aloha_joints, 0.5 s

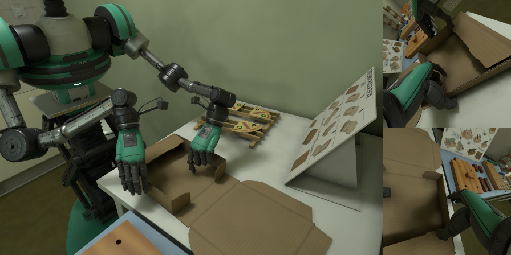R joints 37 11 -43 102 -1 -110 75, 488 -62 856, -8 8 -99, 80 -59 -11, 94, tips 13 -3 123, 21 106 124, 4 106 125, -13 107 121, -28 104 102. L joints 51 20 -33 65 66 -86 -69, 557 123 819, 1 8 -100, -1 100 8, 47, tips 15 -5 123, 15 -89 124, 6 -44 74, -10 -40 66, -21 -39 59. Torso joints 259. Base. Camera 968 -349 1317, -60 62 -50, 74 68 -4
[0.891, 0.340, -0.575, 1.139, 1.157, -1.505, -1.205, 0.48, 0.015, -0.005, 0.123, 0.015, -0.089, 0.124, 0.006, -0.044, 0.074, -0.010, -0.040, 0.066, -0.021, -0.039, 0.059, 0.648, 0.189, -0.758, 1.783, -0.019, -1.920, 1.308, 0.98, 0.013, -0.003, 0.123, 0.021, 0.106, 0.124, 0.004, 0.106, 0.125, -0.013, 0.107, 0.121, -0.028, 0.104, 0.102, 0.259, 0.000, 0.000, 0.000]

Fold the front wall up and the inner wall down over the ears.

[0.896, 0.332, -0.598, 1.116, 1.136, -1.507, -1.208, 0.52, 0.015, -0.004, 0.123, 0.018, -0.095, 0.124, 0.006, -0.044, 0.074, -0.010, -0.040, 0.065, -0.021, -0.039, 0.059, 0.622, 0.199, -0.808, 1.776, -0.065, -1.891, 1.339, 1.00, 0.020, -0.008, 0.122, 0.021, 0.106, 0.124, 0.004, 0.106, 0.125, -0.013, 0.106, 0.121, -0.028, 0.104, 0.102, 0.257, 0.000, 0.000, 0.000]
